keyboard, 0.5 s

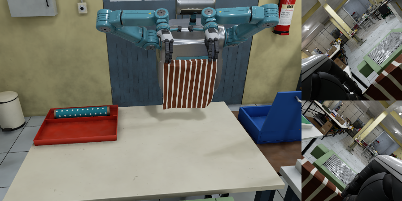R 73 356 1078, 2 94 -34, 6 -34 -94, 0, tips 13 40 124, 21 47 125, 5 51 126. L 262 357 1089, 2 94 -34, -4 34 94, 0, tips 14 -39 125, 21 -52 126, 2 -49 125. Base. Camera 685, -1 46 89, 100 2 0

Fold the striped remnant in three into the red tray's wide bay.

R> a1 q1 L> a1 r1 w4 q2
